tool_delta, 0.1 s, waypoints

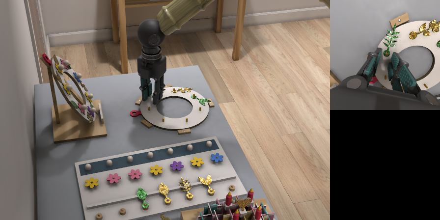R -34 932 1266, 0 100 1, 89 0 -46, 26. Camera 961, 1 62 79, 100 -1 0

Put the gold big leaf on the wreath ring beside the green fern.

R500500498
